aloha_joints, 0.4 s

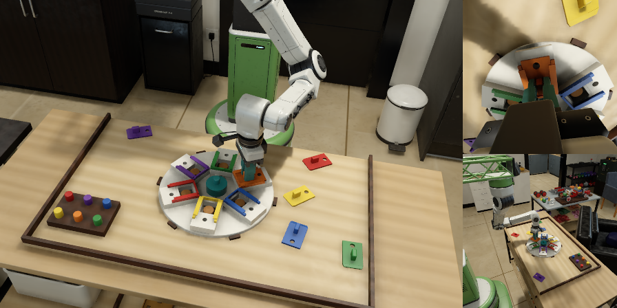R joints -110 38 110 120 -36 -103 -133, 598 97 62, 0 0 -100, 87 49 0, 16. Torso joints 504. Base. Camera 1524 223 986, -73 -14 -67, -21 98 3
[-1.918, 0.658, 1.916, 2.099, -0.629, -1.793, -2.327, 0.17, 0.504, 0.000, 0.000, 0.000]

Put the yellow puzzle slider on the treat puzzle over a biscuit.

[-1.913, 0.658, 1.904, 2.111, -0.635, -1.808, -2.330, 0.27, 0.504, 0.000, 0.000, 0.000]
